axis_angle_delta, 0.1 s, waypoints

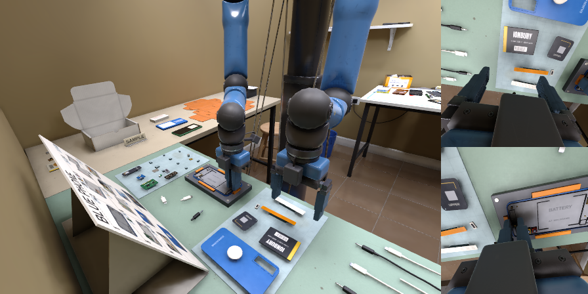R 434 70 839, 0 0 -100, 0 -100 0, 13. L 451 282 902, 0 0 -100, 0 -100 0, 94. Base. Camera 834 442 1252, -61 -64 -46, -70 71 -6

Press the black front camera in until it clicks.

right position: 0.7 0.0 0.2
left position: 0.0 -0.1 0.1; rotation: -0.32 -0.95 0.01 0.8
base: 0.0 0.0 0.0
